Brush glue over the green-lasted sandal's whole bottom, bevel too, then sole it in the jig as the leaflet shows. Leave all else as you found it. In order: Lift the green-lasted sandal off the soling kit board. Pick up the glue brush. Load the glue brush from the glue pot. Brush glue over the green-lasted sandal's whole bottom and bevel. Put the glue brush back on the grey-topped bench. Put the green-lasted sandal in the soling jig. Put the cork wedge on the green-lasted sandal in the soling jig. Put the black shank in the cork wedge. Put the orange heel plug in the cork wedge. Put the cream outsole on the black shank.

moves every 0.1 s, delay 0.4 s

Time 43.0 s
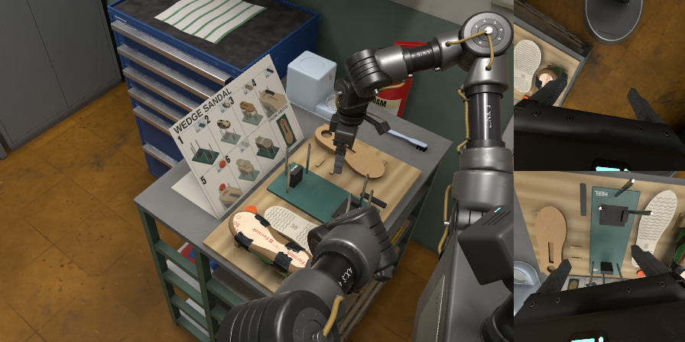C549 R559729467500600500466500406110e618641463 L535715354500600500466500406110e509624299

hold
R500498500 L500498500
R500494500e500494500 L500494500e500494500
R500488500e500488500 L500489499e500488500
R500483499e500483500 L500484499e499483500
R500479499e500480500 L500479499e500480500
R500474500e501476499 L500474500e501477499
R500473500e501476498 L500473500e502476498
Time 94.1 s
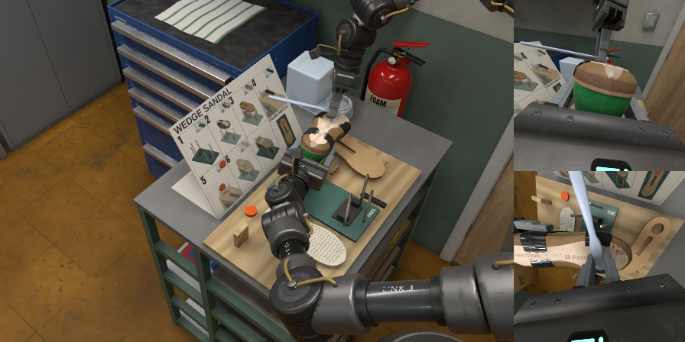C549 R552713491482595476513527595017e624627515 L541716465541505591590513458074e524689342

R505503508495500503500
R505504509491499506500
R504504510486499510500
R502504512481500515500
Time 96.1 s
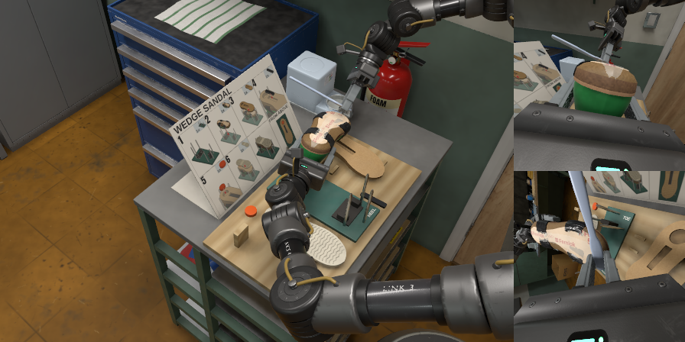C549 R560719502453565440496566575017e652648527 L541716465541506591590513459074e524688341

R505502498
R511504497
R514505496
R512504496
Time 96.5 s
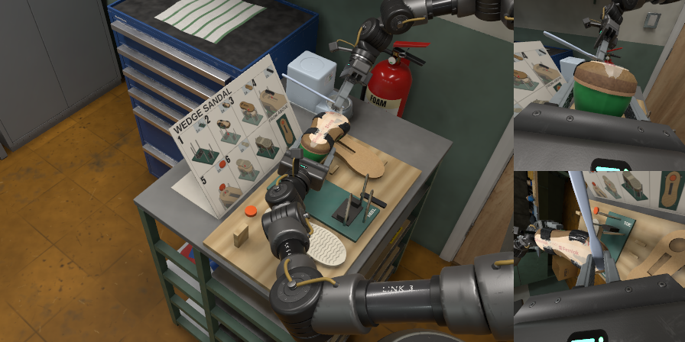C549 R556717503453565440495566575017e648648526 L541716465541506591590513459074e524689342

R510503497
R507498500501500499500
R505492503503500497500
R502487502508499493500
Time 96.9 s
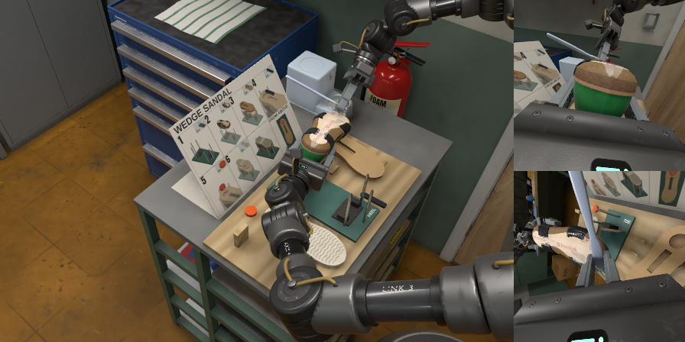C549 R560719502453565440496566575017e653649528 L541716465542506591590513458074e524688342

R499484499513499488500e480468497
R494483493518500483500e466458492
R490483488521500481500e454458484
R486480484522500483500
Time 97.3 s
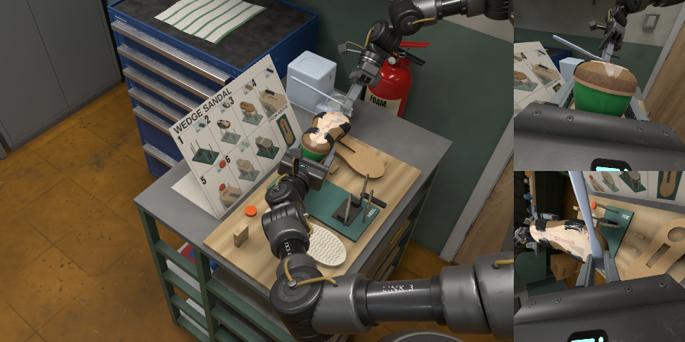C549 R563718502455568442498564577017e653645528 L541716466541505591590513458074e524689342

R486480483519501487500
R491486488512501493500
R498495495505500497500
hold
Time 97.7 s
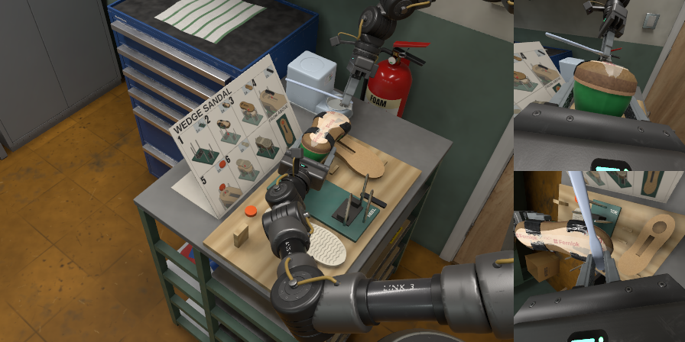C549 R560711499473589463510541591017e637628522 L541716465541505591590513458074e524689342

hold
hold
hold
R499499497
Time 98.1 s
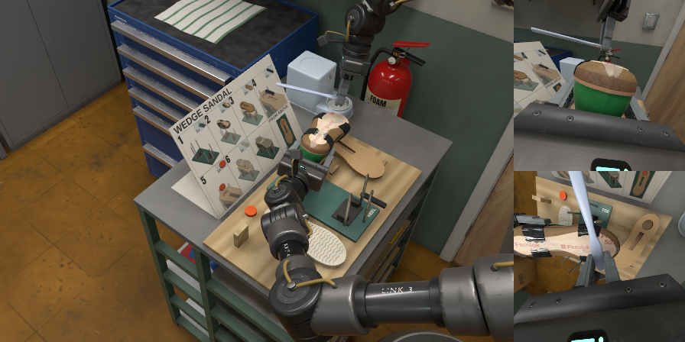C549 R557706495482596477513526596017e630623518 L541716465541505591590513458074e524689342

R499499497 L500498498
hold
R500500500
hold
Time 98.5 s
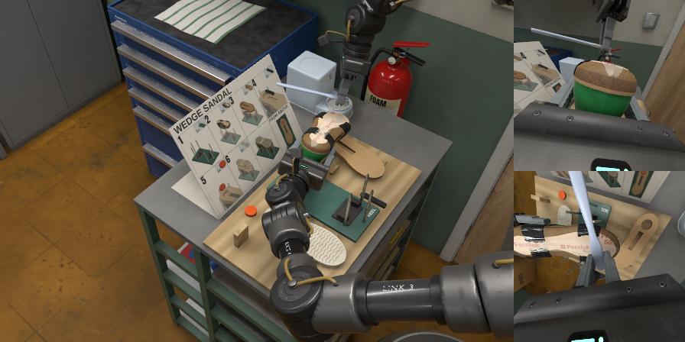C549 R557707495482595476513526596017e629623518 L541716465541505591590513458074e524689342

hold
hold
hold
hold
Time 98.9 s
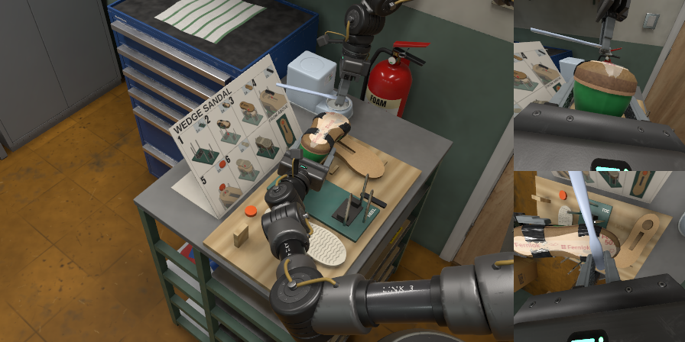C549 R556707495482595476513526596017e629623517 L541716465541505591590513458074e524689341

hold
R492489490
R485480481
R484479480
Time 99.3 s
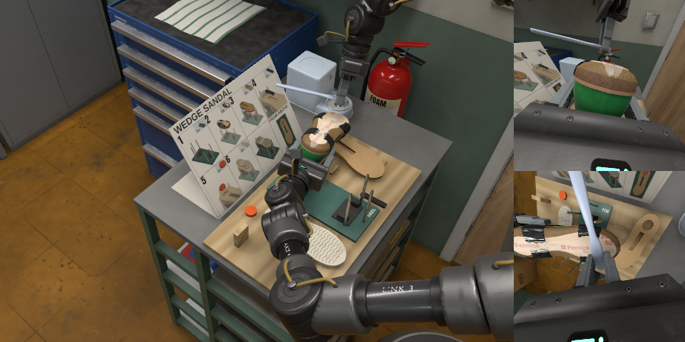C549 R556707495482595476513526596017e629623517 L541716465541505591590513458074e524689341

R489485485
R494492492
hold
hold
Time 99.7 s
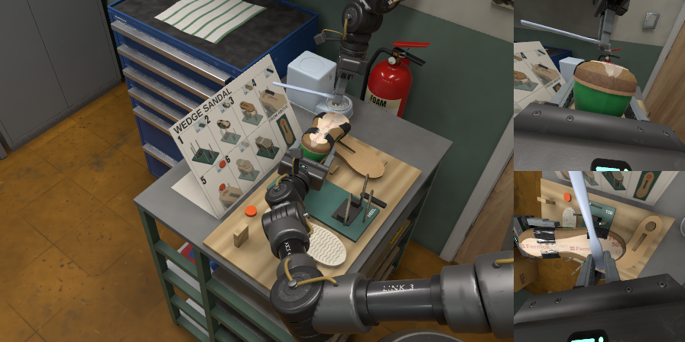C549 R552702490482595476513526596017e625620514 L541716465541505591590513458074e524689341

R501499501
hold
R500499499
hold
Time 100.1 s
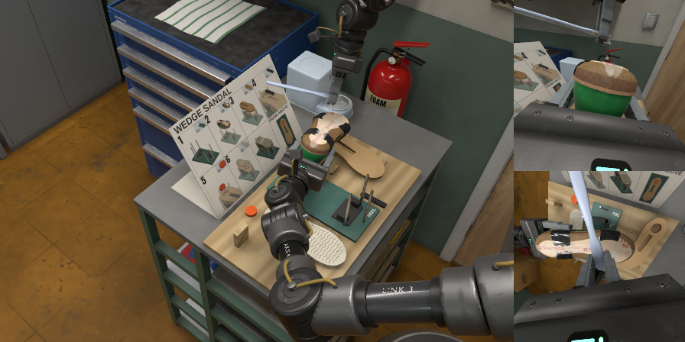C549 R550699487482595476513526596017e623619513 L541716465541505591590513458074e524689341

hold
hold
hold
hold
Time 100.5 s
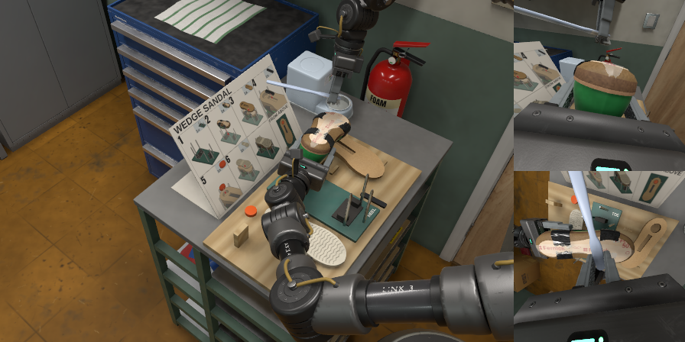C549 R550699487482595476513526596017e623619513 L541716465541505591590513458074e524689341

R502499500 L501498500
hold
hold
hold
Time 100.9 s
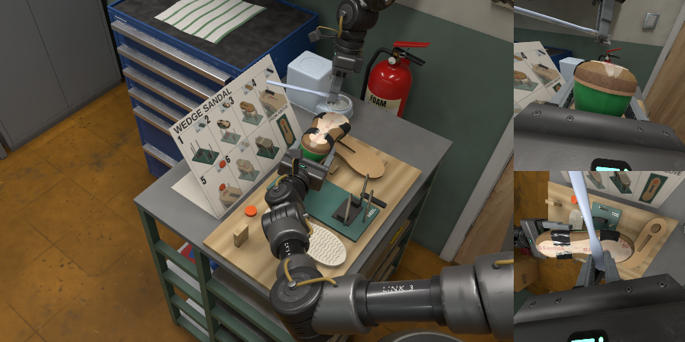C549 R550699488482595476513526596017e623619513 L541716465541505591590513458074e524689341

hold
R507497506503498502500
R515494514506495504500 L500498499503500499500
R526491523511492506500 L501498500505500498500
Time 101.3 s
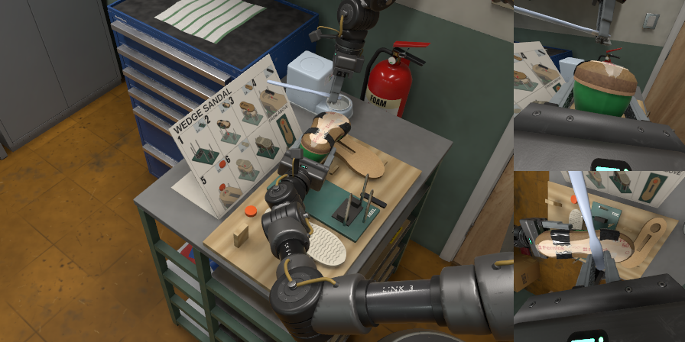C549 R551699488482595476513526596017e624619513 L541716465541505591590513458074e524689342

R533489532514490508500 L502499501506500498500
R536492540515489509500e546490516
R535498545516488509500
R529506546514488509500
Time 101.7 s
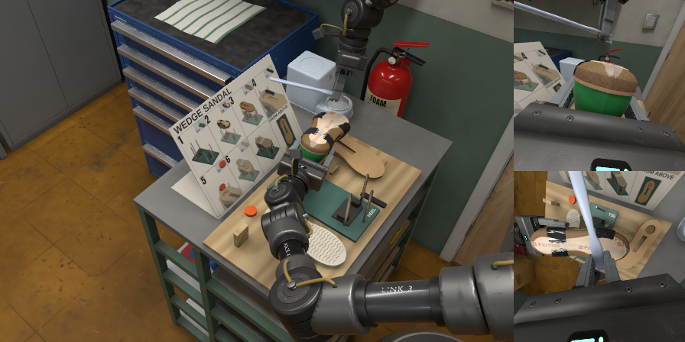C549 R554697492479596481508521598017e631617517 L541716465542503591590513458074e525690342

R523514547512488508500
R516522547509489508500
R511528546506491507500
R505533544504492506500
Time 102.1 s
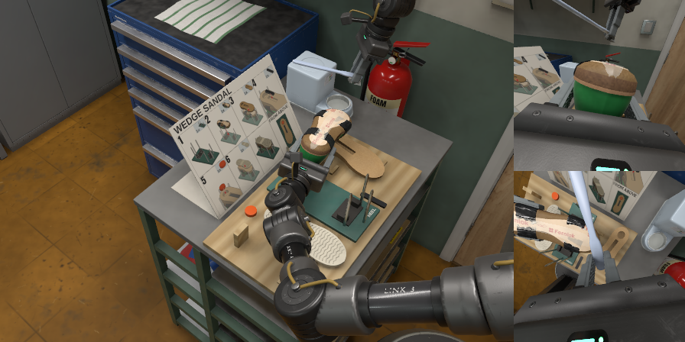C549 R569695509467595498490498599017e652616524 L541716466541499591590513459074e526691342

R501536542502493506500
R498538540501493505500e501523503
R497539539500493504500e493522502
R495539539500494504500e484524500
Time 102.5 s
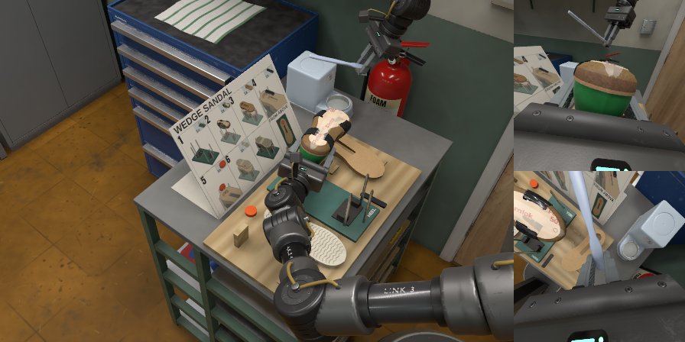C549 R575705530458591503475485596017e664626528 L541716466541500591590513459074e526691342

R495539537500494505500
R496539533500494504500
R496539528500496503500 L500497499502500500500
R496541520500497502500
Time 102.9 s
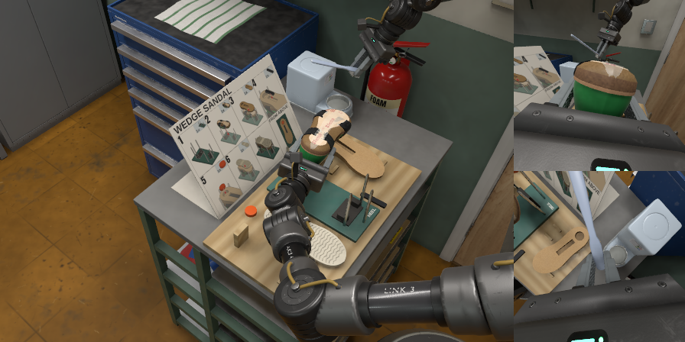C549 R574722547452588499466483593017e661636529 L541716466541500591590513459074e526691342

R496542512
R497541506
R497539502
R498536500
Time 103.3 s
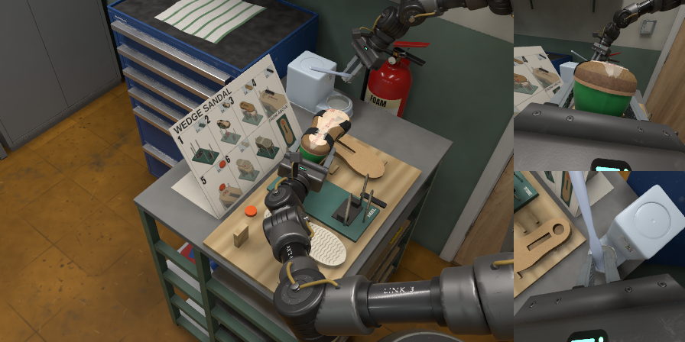C549 R573739561448585495460481590017e651650527 L541716466541499591590514459074e526692342

R499532499
R500524499500500501500
R500517499
R500509499
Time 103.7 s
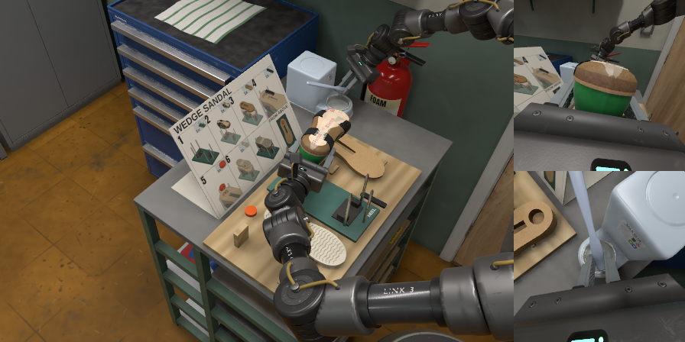C549 R572756564448585494459481589017e643665522 L541716465541499591590514459074e526691342

hold
hold
hold
hold
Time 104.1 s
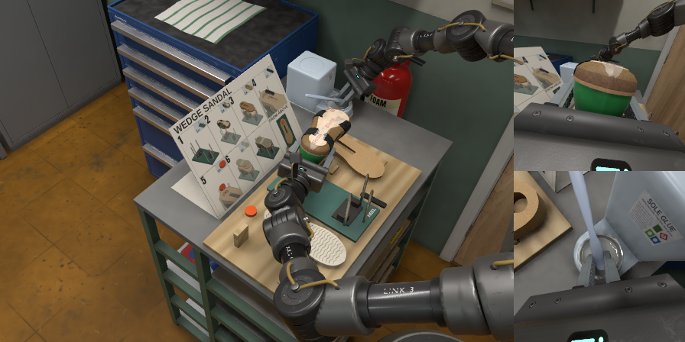C549 R571766564447585494459481589017e639674517 L541716465541499591590514459074e526692342

hold
hold
hold
hold
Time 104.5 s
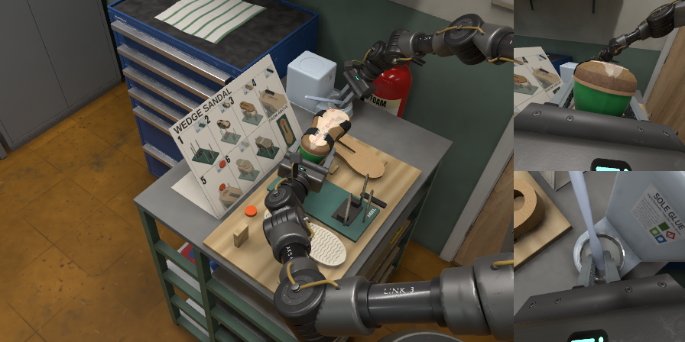C549 R571766563447585494460481589017e639674517 L541716465541499591590514459074e526692342

hold
hold
hold
hold
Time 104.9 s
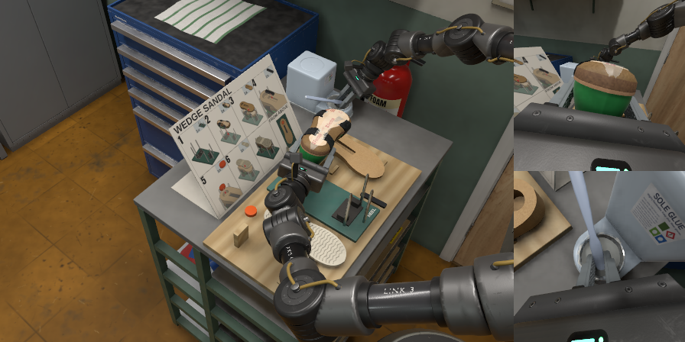C549 R571766563447585494460481589017e639674517 L541716465541499591590514459074e526692342

hold
R500497500
R500494500
R501491500
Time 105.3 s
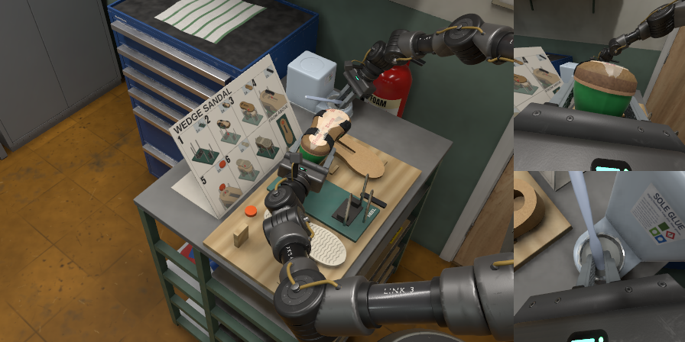C549 R571766564447585494460481589017e639674517 L541716465541499591590514459074e526692342

R501490499
R500491499
R500494500
R500496499
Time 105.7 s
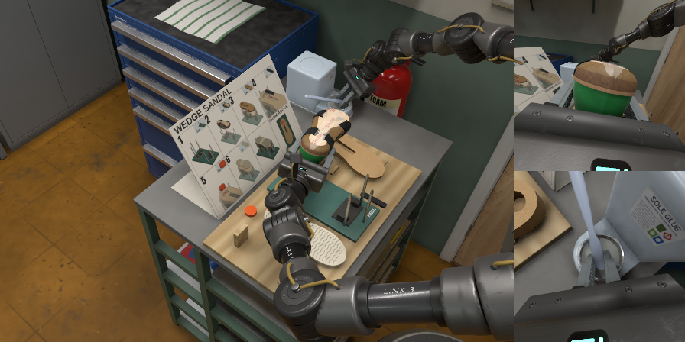C549 R571765564447585494460481589017e639673518 L541716465541499591590514459074e526692342

R500496499
R500495500
R501494500
R501492499
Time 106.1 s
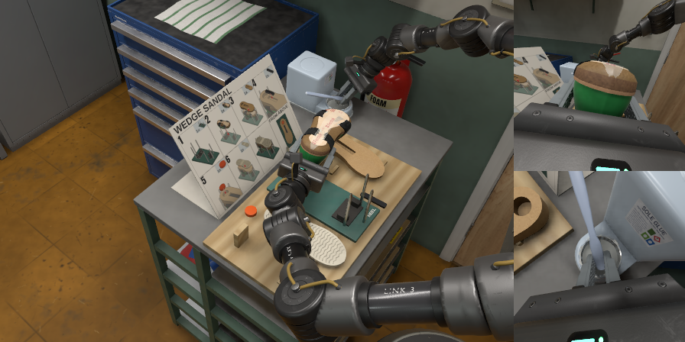C549 R571762564447585494460481589017e641669520 L541716465541499591590514459074e526692342

R500487499
R500473498
R502459496
R504449490499500500500
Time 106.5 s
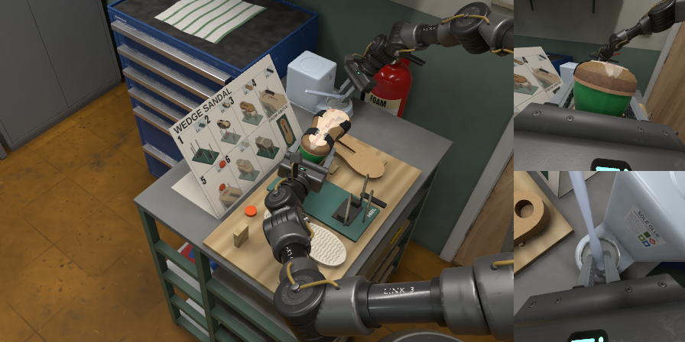C549 R571760563447585494460481589017e642666521 L541716465541499591590514459074e526692342

R505447482498501499500 L501498499
R507450473497502499500
R508454465496502499500
R509459459496502498500
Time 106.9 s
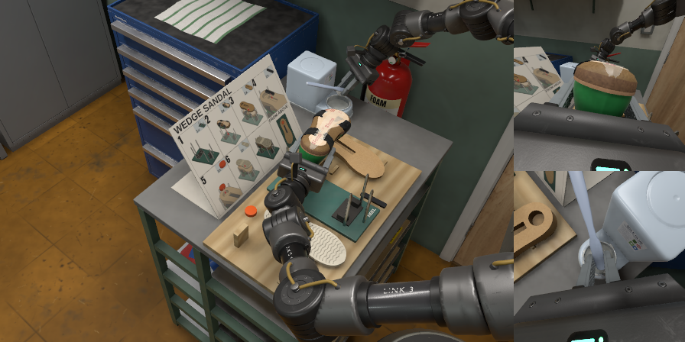C549 R571747563447585495460481590017e650653526 L541716466541499591590514459074e526692342

R509461457496502498500
R509461456495503498500
R508462455495503498500e518479499
R504463454494504497500e509479498
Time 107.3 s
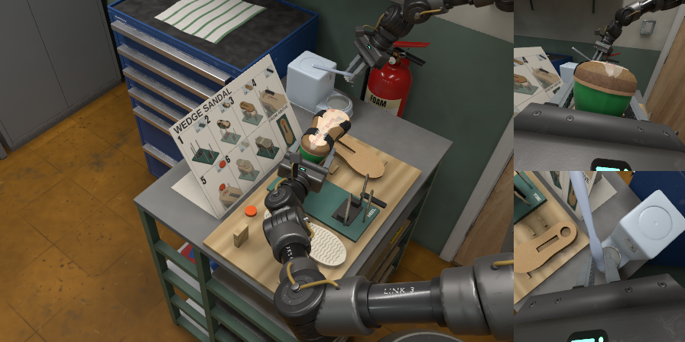C549 R574727551448585493463484591017e663638529 L541716465541499591590514459074e526692342

R500466454493506495500
R492470452492508493500
R485476451492509491500
R476482451491511489500
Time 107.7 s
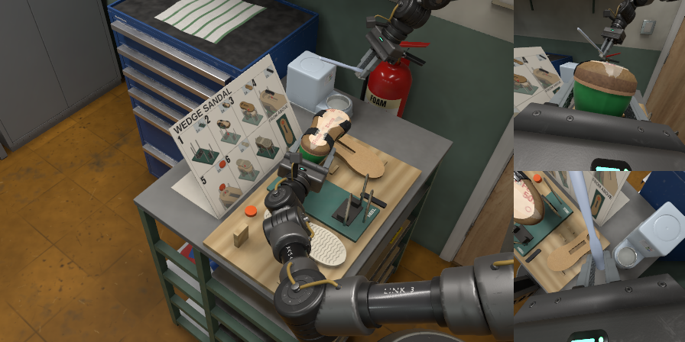C549 R578713535449586491466490593017e671632530 L541716466541499591590514459074e526691342

R469488454490512487500e443481488
R464494457490513486500e435482482
R462499461491514486500
R464503466491513487500
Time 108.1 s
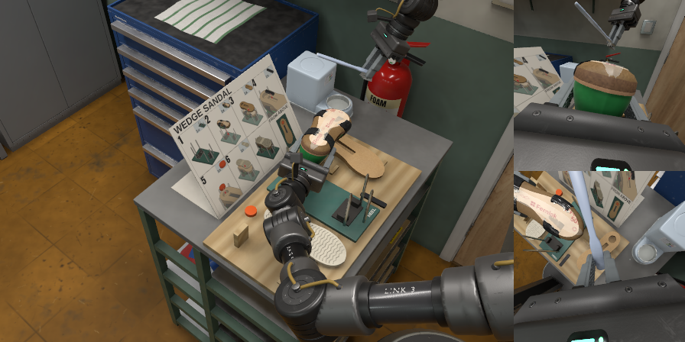C549 R574699512457589487478504597017e661622527 L541716466541499591590514459074e526691342

R469504473493511489500
R477503482495508492500
R487502489497505495500
R495501495
